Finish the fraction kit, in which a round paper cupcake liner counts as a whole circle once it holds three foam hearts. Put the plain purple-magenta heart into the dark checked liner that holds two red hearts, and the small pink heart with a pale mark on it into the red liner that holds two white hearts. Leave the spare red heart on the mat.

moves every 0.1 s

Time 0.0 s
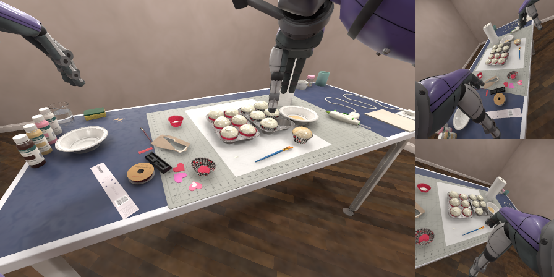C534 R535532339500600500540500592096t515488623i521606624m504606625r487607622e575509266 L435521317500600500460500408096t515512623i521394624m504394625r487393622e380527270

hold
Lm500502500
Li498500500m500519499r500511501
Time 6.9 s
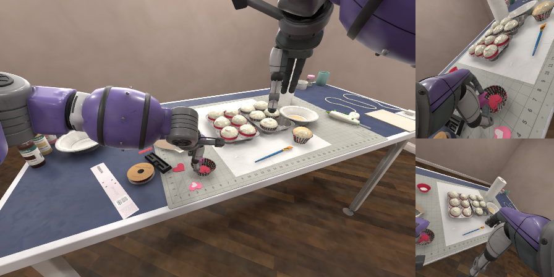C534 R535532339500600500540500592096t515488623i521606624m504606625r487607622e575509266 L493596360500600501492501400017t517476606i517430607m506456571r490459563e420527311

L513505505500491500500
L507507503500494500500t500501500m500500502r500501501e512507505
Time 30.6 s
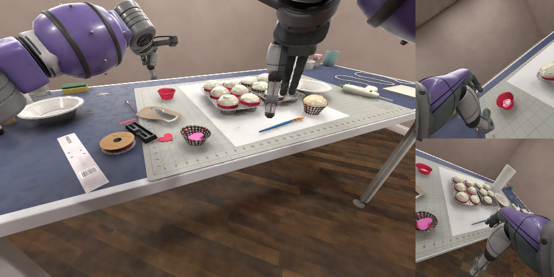C534 R530530329500600500540500591096t515488623i521606624m504606625r487607622e577505262 L454536408492592539519540410027t516483607i516424608m506457574r490460566e419518307

hold
hold
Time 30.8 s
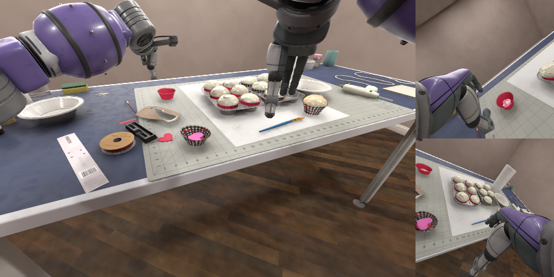C534 R530530329500600500540500592096t515488623i521606624m504606625r487607622e577505262 L454536408492592539519540410027t516483607i516424608m506457574r490460566e419518307

hold
hold
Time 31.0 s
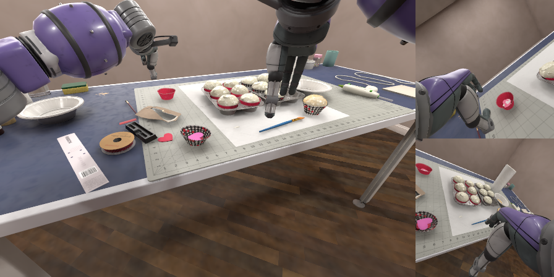C534 R530530329500600500540500592096t515488623i521606624m504606625r487607622e577505262 L454536408492592539519540410027t516483607i516424608m506457574r490460566e419518307

hold
hold
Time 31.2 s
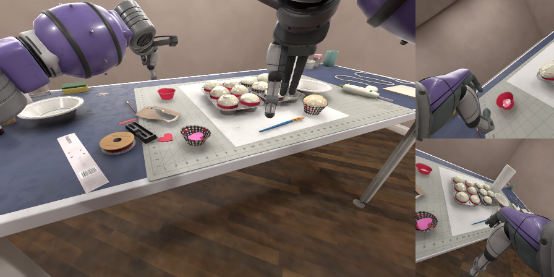C534 R530530329500600500540500592096t515488623i521606624m504606625r487607622e577505262 L454536408492592539519540410027t516483607i516424608m506457574r490460566e419518307

done
